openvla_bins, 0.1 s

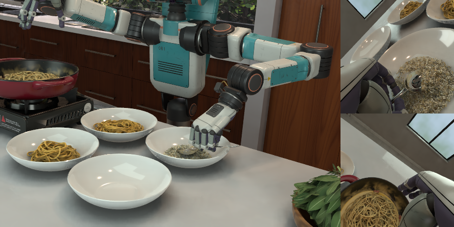R -373 -264 1287, -5 95 32, -71 19 -68, 93, tips 15 -10 122, 21 103 119, 4 105 123, -13 105 119, -28 101 98. L 85 101 1141, -8 94 33, 81 -13 57, 0, tips 18 -32 104, 20 -49 107, 5 -30 90, -9 -33 101, -18 -32 71. Camera 490, 5 -95 -32

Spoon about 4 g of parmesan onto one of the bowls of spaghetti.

128 128 128 128 128 128 255 128 128 128 128 128 128 128 128 128 128 128 128 128 128 128 129 128 130 139 126 121 0 128 128 128 128 128 128 128 128 128 128 128 128 128 128 128
